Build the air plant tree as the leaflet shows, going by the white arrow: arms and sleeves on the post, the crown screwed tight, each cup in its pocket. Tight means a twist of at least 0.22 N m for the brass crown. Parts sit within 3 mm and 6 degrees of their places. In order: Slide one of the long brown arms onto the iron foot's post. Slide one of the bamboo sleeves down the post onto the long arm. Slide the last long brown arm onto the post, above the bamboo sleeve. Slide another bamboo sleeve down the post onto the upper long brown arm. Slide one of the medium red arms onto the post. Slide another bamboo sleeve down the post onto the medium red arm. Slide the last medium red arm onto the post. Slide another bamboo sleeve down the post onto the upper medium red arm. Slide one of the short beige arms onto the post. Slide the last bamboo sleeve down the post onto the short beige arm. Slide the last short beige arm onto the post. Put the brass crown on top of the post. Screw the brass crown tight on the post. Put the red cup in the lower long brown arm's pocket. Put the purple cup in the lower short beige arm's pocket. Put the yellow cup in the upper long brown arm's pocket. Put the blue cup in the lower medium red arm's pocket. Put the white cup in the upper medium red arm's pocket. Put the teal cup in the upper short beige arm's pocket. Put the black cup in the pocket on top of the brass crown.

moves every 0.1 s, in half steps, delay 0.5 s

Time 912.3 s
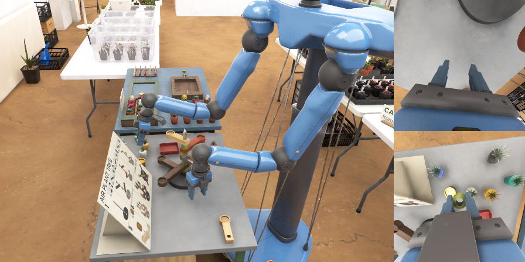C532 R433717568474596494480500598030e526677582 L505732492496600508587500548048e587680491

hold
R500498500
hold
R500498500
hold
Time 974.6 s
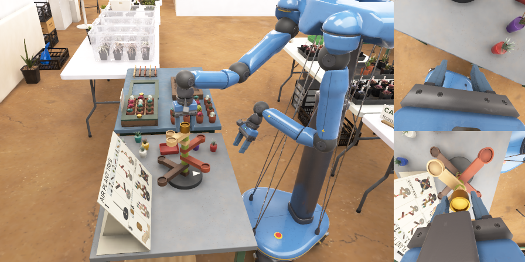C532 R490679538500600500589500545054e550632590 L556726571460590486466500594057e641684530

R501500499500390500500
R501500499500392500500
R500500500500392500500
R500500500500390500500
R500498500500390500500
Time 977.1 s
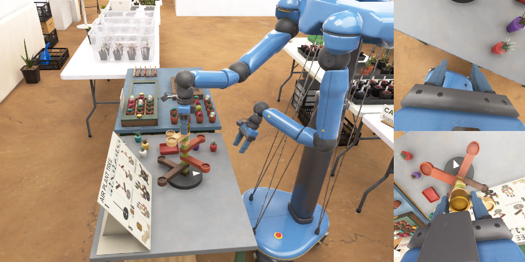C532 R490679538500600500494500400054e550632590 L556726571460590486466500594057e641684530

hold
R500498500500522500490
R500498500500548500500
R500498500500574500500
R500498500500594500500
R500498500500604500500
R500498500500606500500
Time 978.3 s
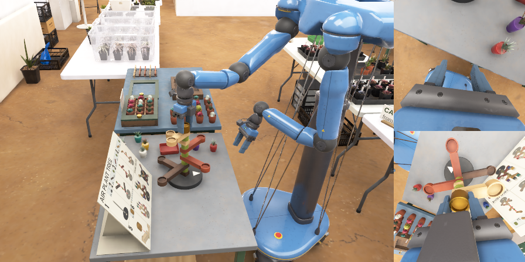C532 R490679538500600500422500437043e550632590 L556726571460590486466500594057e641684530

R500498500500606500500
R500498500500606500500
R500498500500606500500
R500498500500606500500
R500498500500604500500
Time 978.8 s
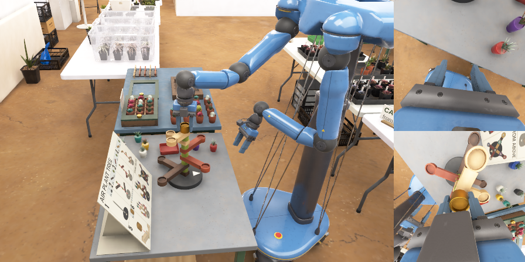C532 R490679538500600500405500531043e550632590 L556726571460590486466500594057e641684530

R500498500500592500500
R500498500500578500500
R500498500500562500500
R500498500500546500500
R500498500500530500500
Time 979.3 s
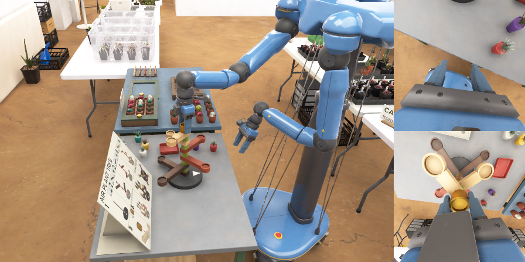C532 R490679538500600500474500596043e550632590 L556726571460590486466500594057e641684530

R500498500500518500500
R500498500500512500500
R500498500500512500500
R501498499500512500500
R501498499500510500500
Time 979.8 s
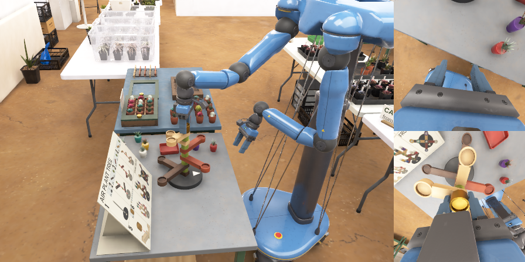C532 R490679538500600500531500595043e550632590 L556726571460590486466500594057e641684530

hold
hold
R500498500500504500512
hold
hold
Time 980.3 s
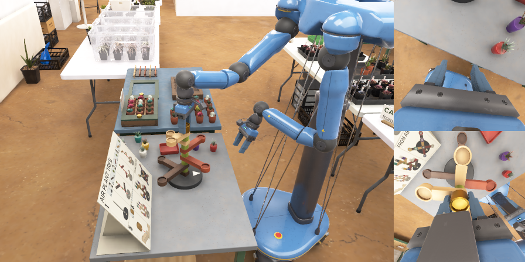C532 R490679538500600500540500592043e550632590 L556726571460590486466500594057e641684530

hold
hold
hold
hold
hold
R500486500
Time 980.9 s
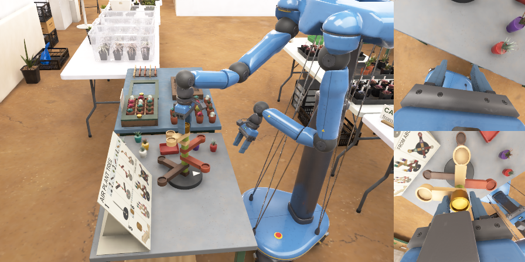C532 R490679538500600500542500591054e550632590 L556726571460590486466500594057e641684530

R500468500
R498448504501496501500
R495438513503490506500
R481452532505476517500
R470480553510460529500
R464504564509452536500
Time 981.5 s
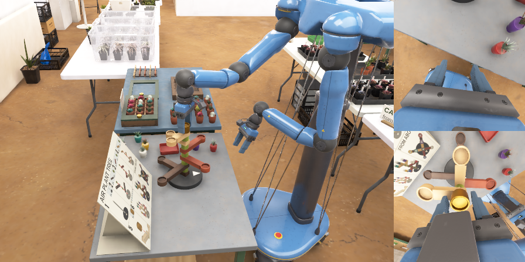C532 R490675538500600500543500591055e549631590 L556726571460590486466500594057e641684530

R464520567506448538503
R475532567503450538500
R491540566500454535500
R514548564498462530500
R534554559496468525500
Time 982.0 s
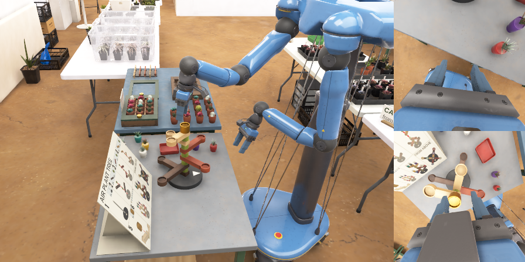C532 R484666548480598502516501599055e552640594 L556726571460590486466500594057e641684530

R551558554497476520500
R562560551498484513500
R566560547497488511500
R568560546497488511500
R572558548495488510500
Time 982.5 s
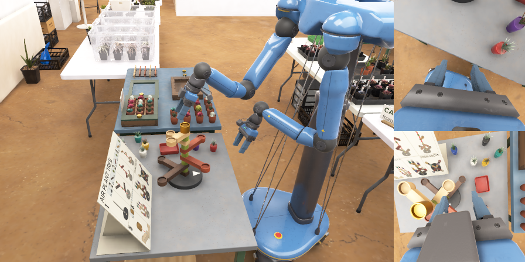C532 R483676565454588489478501598058e564662609 L556726571460590486466500594057e641684530

R572554548495488510500
R572552548495490513500
R574552546495490513500
R574552546494488511500
R574550546494488511500
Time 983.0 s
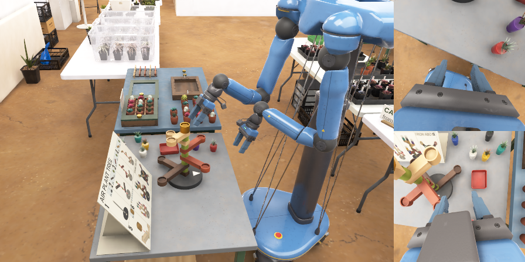C532 R500693578446581479463500593058e589680629 L556726571460590486466500594057e641684530

R574552546494490511500
R574552546493490513500
R569554545493490513500
R561556536494490511500
R535552519494492508500
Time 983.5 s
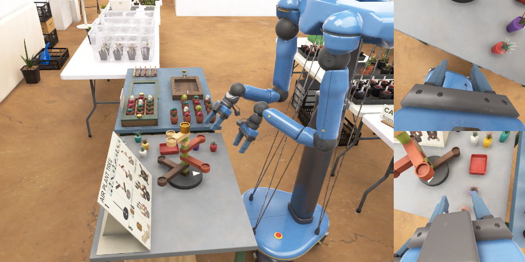C532 R521707592440573468453500588058e619685648 L556726571460590486466500594057e641684530

R508546506496496504500
R493532496499498501500
R489518491
R492508494
R499502499
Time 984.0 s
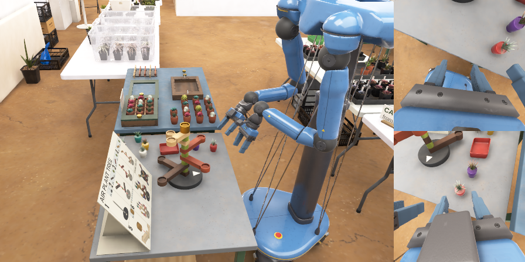C532 R539723603436564457444500583058e649676661 L556726571460590486466500594057e641684530

hold
hold
hold
hold
R493508496
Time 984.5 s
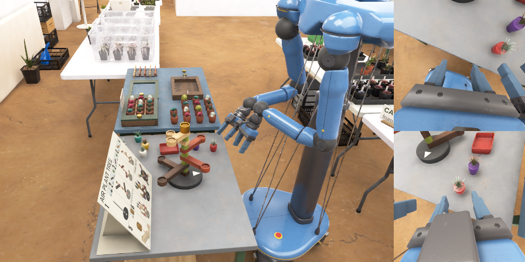C532 R537728602436563456444500583058e647677660 L556726571460590486466500594057e641684530

R486518491501500501500
R476534484
R467544479
R465542478
R470534479
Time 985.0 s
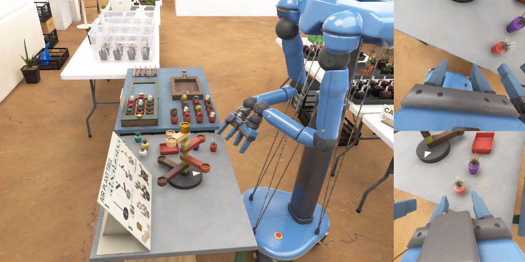C532 R537729602436563456444500583058e646677660 L556726571460590486466500594057e641684530

R478524485
R486514491
R493506496
hold
R500498500
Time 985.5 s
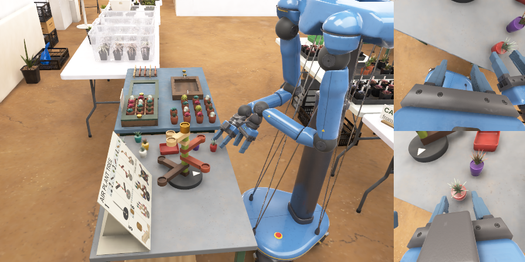C532 R529739596436563456444500583058e636681656 L556726571460590486466500594057e641684530

R500498500500500500474
hold
hold
hold
hold
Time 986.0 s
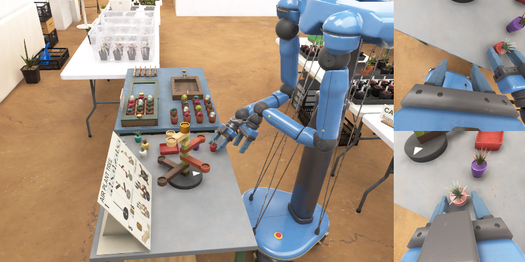C532 R527741595436563456444500583058e633682655 L556726571460590486466500594057e641684530

hold
R500500500500500500492
hold
hold
R500486500 L494494497497506506500
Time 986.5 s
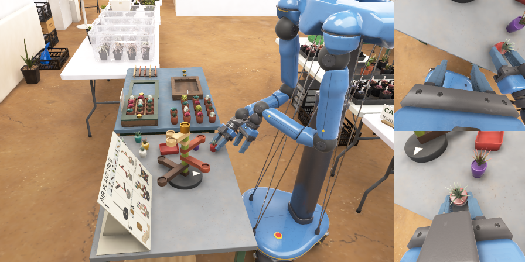C532 R527741595436563456444500583038e633682655 L556726571460590486466500594057e641684530

R500470500 L487488493495514515500
R497450497 L476478484493524528500
R490436490 L467470479492534538500
R467438468501496499500 L464466479493538545500
R442454447502494496500 L465464481497540547500
R423472438503494494500 L468466483502538542500
R413486436503494494500 L472472485502532537500
R407494445503496494500 L479488489502524528500
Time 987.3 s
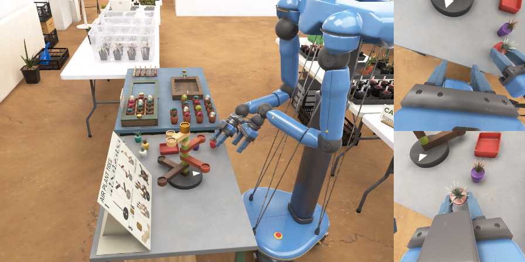C532 R526731594436563457444500583038e634682656 L551722568441580490483500599057e648682525

R402498455504498496500 L487502493504516521500
R399500463504500496500 L494510497502508511500
R399502466 L499516499
R401504467503502497500 L500512500
R403504467503504494500
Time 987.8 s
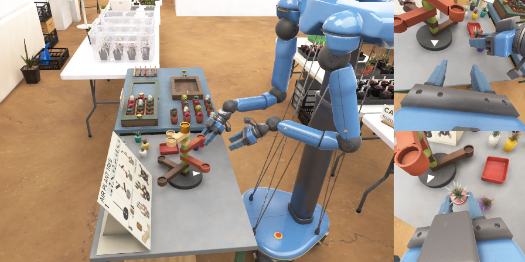C532 R505724578441567455439500580038e610685643 L543715564417555512515500599057e664677522

R412502470503506494500
R423502474503506497500
R441502478503504497500
R458502485501504499500
R473502492 L500500500
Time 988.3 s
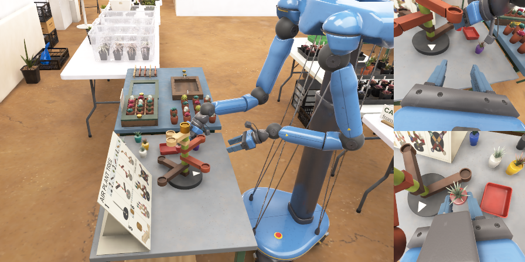C532 R480725569443570457440500580038e587681632 L542717564415550516518500598057e665677524

R485500495501502499500
hold
R499498499500500500500
hold
hold
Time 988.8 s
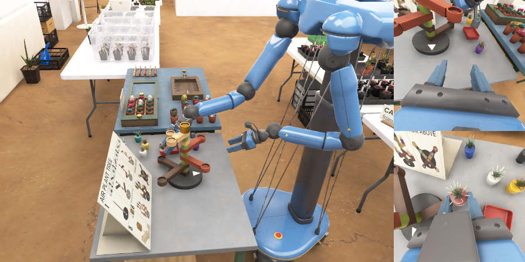C532 R463726563443573461443500582038e567669621 L542717564415550516518500598057e665677523

hold
R500506500
R501514499
R501516499
R500514500
R499510499
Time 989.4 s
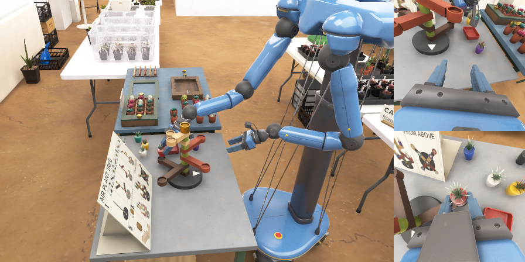C532 R461726562444573462444500583038e564667620 L542717564415550516518500598057e665677524

R497506497
R497502497
R496502498499500501500
R499504499497500506500
R501506501493500510500
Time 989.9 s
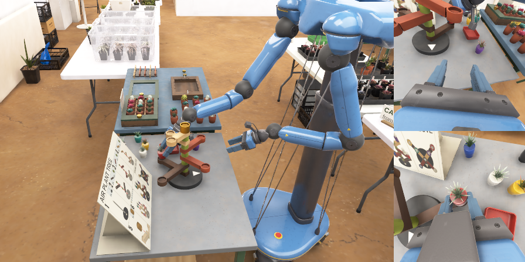C532 R461729562444573462444500583038e564667620 L542717564415550516518500598057e665677524

R504506502491500514500
R503504503491500514500
R504504504493500510500
R503500503496500507500
R501500501
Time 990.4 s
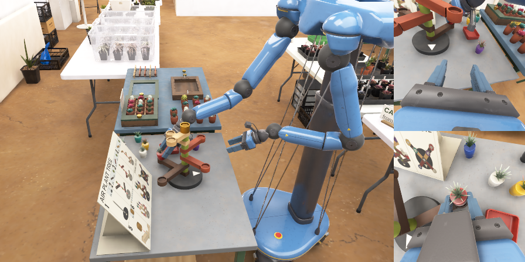C532 R461731561442571461444500583038e564667620 L542717564415550516518500598057e665677524

hold
R500500500
hold
R500500500500500500518
hold
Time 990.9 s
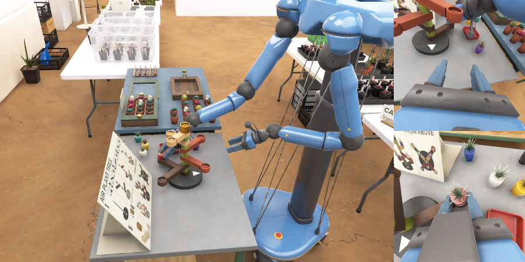C532 R461732562435563456444500583038e567669622 L542717564415550516518500598057e665677524

hold
hold
hold
hold
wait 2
R506494503 L494502511
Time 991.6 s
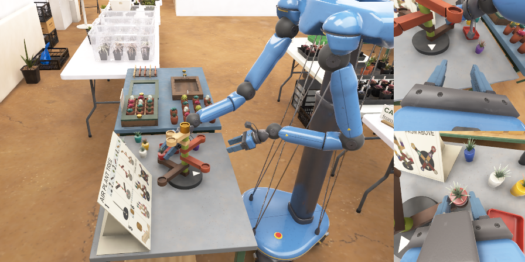C532 R461732562435563456444500583054e567669622 L542717564415550516518500598057e665677524

R511490506 L485504525
R521480513 L472510546
R530470524 L458516567
R540464539501502499500 L449518583
R545462554502506496500 L445520590
R544462571502512496500 L445522585
R541466585503514494500 L448524573501502501500
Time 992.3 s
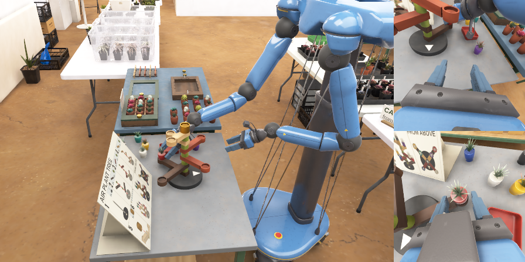C532 R464730563435563456444500583056e571672624 L539719569415550516518500598057e659679523

R541472596504518493500 L453526549
R541474602503520492500 L460528524
R539474606505522490500 L471522508
R538474607505522490500 L483512502
R539476609505522490500 L493504501
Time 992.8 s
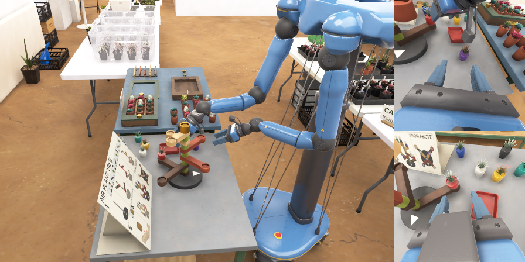C532 R474720578435565461449500586056e584680632 L525724590415550516518500598057e640684531

R540476610505522490500
R540474610503522489500
R540474610503524489500
R542476609502524490500
R542476609502522490500
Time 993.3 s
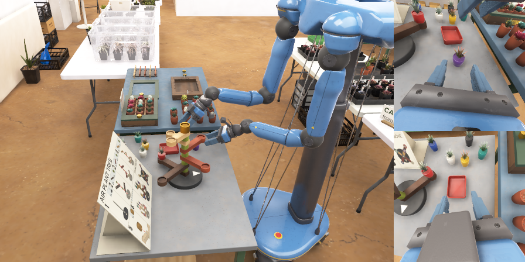C532 R486712609435572478468500595056e601684642 L517730595415550517519500598057e630685539

R540474610503522489500
R542474609503522489500
R541474607500522489500
R539476606500522489500
R538478602502522490500 L500500500
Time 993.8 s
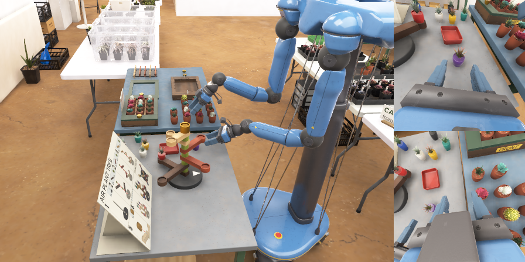C532 R497706636438578491487501599056e608685644 L517730595415550517519500598057e630685539

R535482593500520492500
R530494576499516493500
R521504557500512494500
R510512531502506496500
R504516510
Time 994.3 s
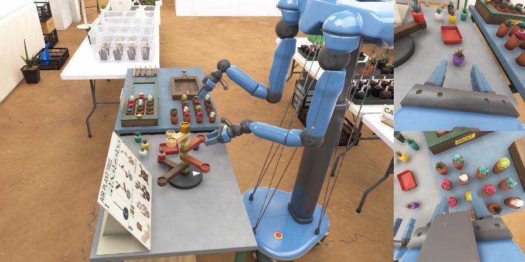C532 R509698668446584505509500600056e609685645 L517730595415550517519500598057e630685539

R501512501
hold
hold
L493506501
L483516502499500499500
